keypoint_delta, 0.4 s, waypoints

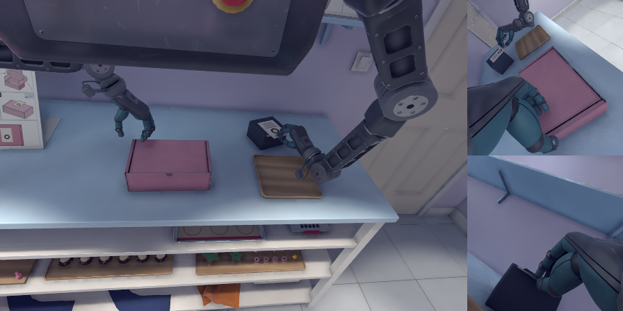R 253 541 794, -42 49 76, -25 -87 42, 0, tips 15 39 124, 24 52 125, 7 52 125, -10 40 61. L -244 489 633, -20 98 -2, -97 -20 -14, 46, tips 15 -17 124, 21 -78 125, 4 -78 125, -12 -78 122. Base. Camera 624, 8 64 76, 99 -13 0

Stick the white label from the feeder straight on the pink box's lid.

R501488496501500500501501501t501510496i498494498m499495497r500501496 L500500500495499500504501501t500500500i500500500m500500500r500500500 B500500500
